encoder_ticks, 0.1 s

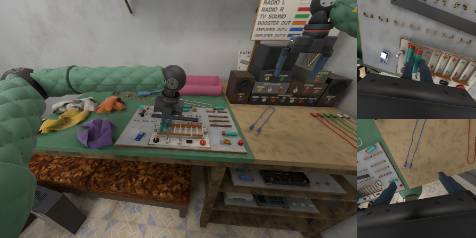R joints 100 52 -70 102 -78 115 -126, 727 -306 1087, 0 0 -100, 0 -100 0, 110. L joints 100 47 -89 129 94 -102 88, 590 166 884, 5 19 -98, 14 -97 -18, 17. Torso joints 455. Base. Camera 148 17 1232, 80 17 -57, 21 -98 0
3185,2638,1250,3207,1165,3360,613,110,3181,2587,1030,3511,3123,885,3055,17,455,0,0,2048

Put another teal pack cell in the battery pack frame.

3185,2638,1250,3207,1165,3360,613,110,3178,2587,1029,3512,3120,887,3055,0,455,0,0,2048
